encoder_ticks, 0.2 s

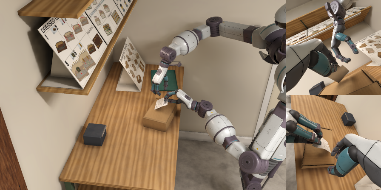R joints 87 54 -91 100 79 -57 5, 672 -228 999, -16 -16 -97, 72 66 -22, 40, tips 21 28 153, 30 88 155, 6 88 154. L joints 30 22 -61 108 -62 -44 86, 632 -133 994, 82 -30 -48, -46 16 -88, 0, tips 22 -50 152, 30 -63 154, 6 -63 153. Torso joints 563. Base. Camera 699 1495 2149, 5 -82 -57, -100 -5 0
3035,2663,1013,3183,2951,1398,2100,40,21,28,153,30,88,155,6,88,154,2394,2297,1352,3282,1344,1550,3024,0,22,-50,152,30,-63,154,6,-63,153,563,0,0,2048

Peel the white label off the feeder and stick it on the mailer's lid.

3036,2663,1013,3184,2951,1398,2101,41,21,28,153,30,88,155,6,88,154,2386,2296,1353,3272,1325,1556,3041,0,23,-57,149,30,-57,151,6,-62,153,563,0,0,2048
